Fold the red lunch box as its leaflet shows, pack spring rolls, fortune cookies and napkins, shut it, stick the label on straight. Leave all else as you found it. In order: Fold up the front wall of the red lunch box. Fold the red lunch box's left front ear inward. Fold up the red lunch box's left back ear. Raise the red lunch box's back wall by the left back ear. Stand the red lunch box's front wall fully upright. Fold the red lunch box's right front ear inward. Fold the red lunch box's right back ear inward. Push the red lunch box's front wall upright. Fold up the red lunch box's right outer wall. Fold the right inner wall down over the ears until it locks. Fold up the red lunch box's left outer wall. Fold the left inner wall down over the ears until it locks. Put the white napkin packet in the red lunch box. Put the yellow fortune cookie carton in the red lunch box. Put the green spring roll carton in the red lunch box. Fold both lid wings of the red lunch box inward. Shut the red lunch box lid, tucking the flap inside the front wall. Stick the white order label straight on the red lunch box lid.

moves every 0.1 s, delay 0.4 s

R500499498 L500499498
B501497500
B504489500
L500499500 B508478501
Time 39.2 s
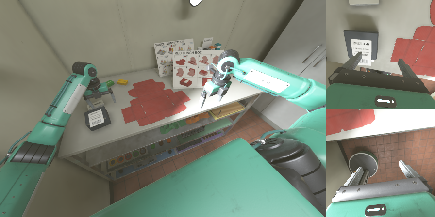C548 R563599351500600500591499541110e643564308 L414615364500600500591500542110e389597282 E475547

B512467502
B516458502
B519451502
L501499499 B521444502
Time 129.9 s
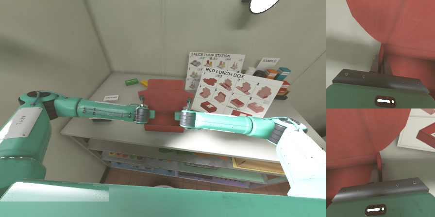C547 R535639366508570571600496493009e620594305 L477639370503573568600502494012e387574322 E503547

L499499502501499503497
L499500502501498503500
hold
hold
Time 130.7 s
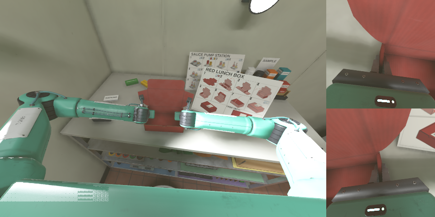C547 R535639366508570571600496493009e620594305 L476639370503573568600502494009e386574321 E503547

hold
hold
hold
hold
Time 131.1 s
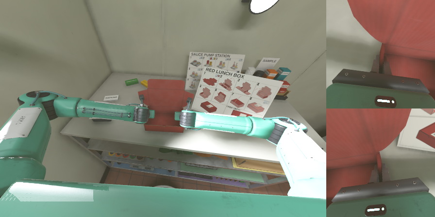C547 R536639366508570571600496493009e620594305 L477639370503573568600502494009e387574322 E503547

L500506502
L500512502
L500519502e508508504
L499526501e510511504
L499531501500498504504
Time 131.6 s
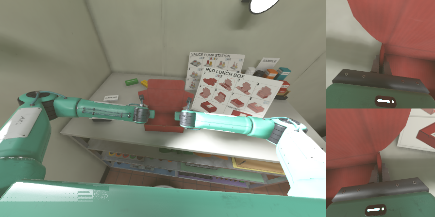C547 R536639366508570571600496493009e620594305 L477640370503573568600502494009e387574322 E503547

L499534501
L499533501
L499529501500499504500
R501502503500500500500 L501502503500500500500
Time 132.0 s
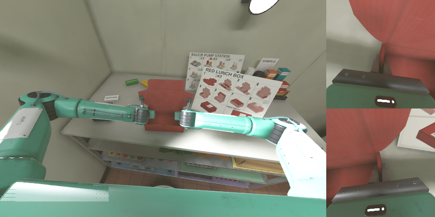C547 R536639368508570571600496493009e620594306 L477641371504571570600501494009e387575323 E503547

L501502503500500500500
R501502502 L501501503
hold
hold
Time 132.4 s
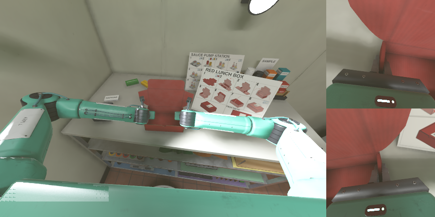C547 R536639368508570571600496493009e620594306 L477643371503574568600501494009e387576323 E503547

R500503498500500499525 L500502498502500501525
R499511498499500499500 L500506499503499502500
R499519499498500498500 L499510499503499503500
R499520501497501499500 L499516500503499503500
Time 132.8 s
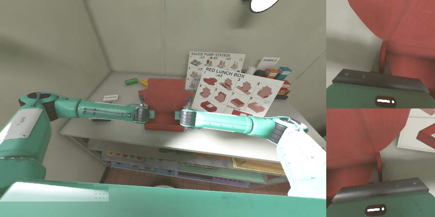C548 R536639367508570571600497492009e620593304 L477642370504575566600501494009e386575320 E503547

R499522502497501499500 L500519500503499503500e508509503
R499521503 L500519500
hold
R500513504 L500513501
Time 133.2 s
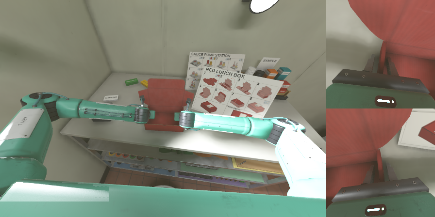C547 R535642367508571570600496492034e619595305 L477642371502574567600502494034e387575321 E503547

R500506505 L500506501
R500499505 L500499502
R500493505 L501493502
R500489504 L500489501
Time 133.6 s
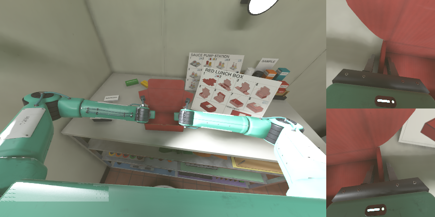C547 R535644368508576565600496493034e619595307 L476644372501575566600504494034e388575324 E503547

R500486500 L500487499
R501490497 L500490498
R501496498 L500495498
hold
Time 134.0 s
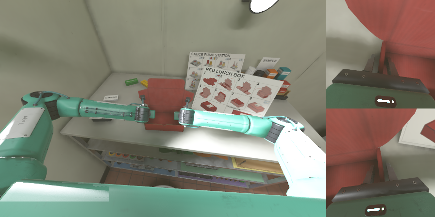C548 R535642367509575565600495493034e619594305 L476642371500575567600505494034e388574322 E503547

hold
R500500499
hold
R499499498 L500500498
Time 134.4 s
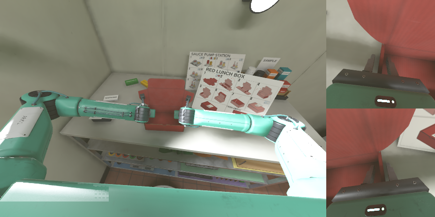C548 R535639367509573567600495492034e619593306 L476638371500572569600505495034e388574322 E503547

hold
hold
R500500499
hold
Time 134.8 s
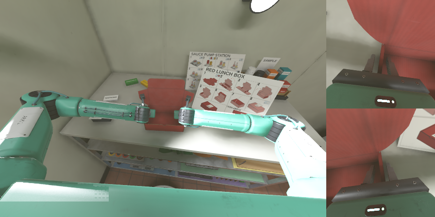C548 R535639367510573568600495492034e619593305 L476638370500572569600505495034e388574321 E503547

hold
R500489499 L500488498501500500540e500490502
R501476498500501500500 L498476499500500501540
R505462496499503503500 L491466501497504503530
R510453493497506507500 L481462502494509506500
R520449487494512513500 L467468505491515510500
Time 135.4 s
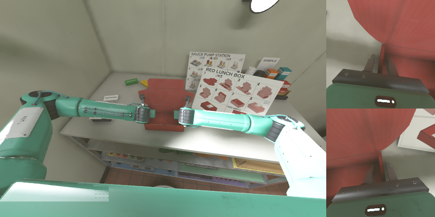C548 R535639367510573567600495492034e618593305 L476638370500572569600505495035e388574321 E503547

R527451483492517519500 L456479509487520513500
R527457485490520522500 L449488516485523513500
R524465489489522522500e517496486 L447493521486525512500e474477477
R517476497488523520500 L447500528487524511500e482484482
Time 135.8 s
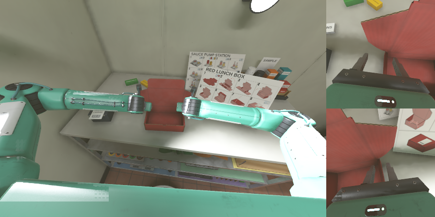C548 R538621364508576564599502485034e621586306 L470624371501576565598511485075e382564319 E503547

R510485503488523519500 L448505532488523509500e492493491
R505491508488523518500 L449508533488522508500
R503495510487523518500 L449506533489522507500
R503495510487523517500 L449505532489523506500
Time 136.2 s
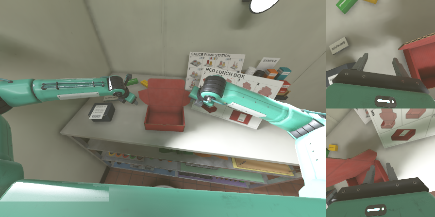C548 R549604359500586551584528454034e631581300 L448619380505588547583522450075e368552308 E503547

R503495509487523516500 L449505531489524505500
R503493508486524515500 L450504531489524504500e520506519
R505492508485524513500 L449505531489524503500
R505491507486522512500 L455509528491522503500
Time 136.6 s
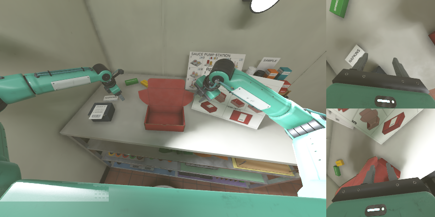C548 R551600363490593536553535423034e631583299 L426622394507596528559518422075e366550305 E503547

R504491505488519510500 L465516521493518502500
R504493503491514507500 L481520511496510502500
R503495501494509504500 L495520502
R501497499497504502500 L501512498500501501500
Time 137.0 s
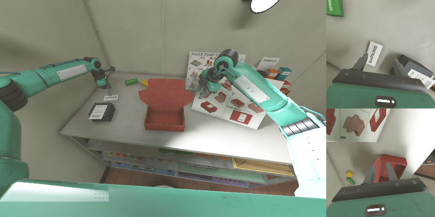C548 R553597367480596521515524404034e628584301 L404625408510599509528506404075e374554313 E503547

hold
hold
hold
hold
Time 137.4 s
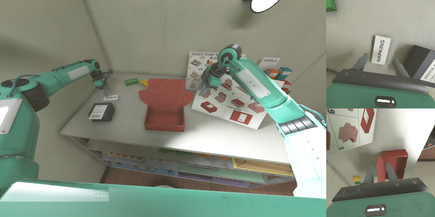C548 R554595368474596513494512401034e627584302 L396633413509600502515500401075e383560319 E503547

hold
R501499499 L502498498
hold
hold
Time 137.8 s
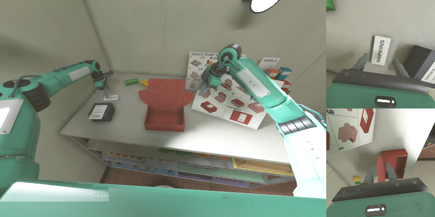C548 R554595368473595513494512401034e627584302 L397634413509600502515500401075e383561320 E503547

hold
L501507499500501500500
L502516499
L502523499500502501500e512510506
L502523499
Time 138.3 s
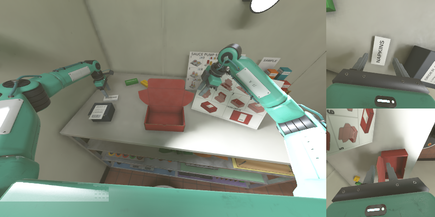C548 R554595368473595513494512401034e627584302 L397634413509600502515500401075e383561320 E503547

L502520499501501500500
L502516498
L501508498500500500500
hold
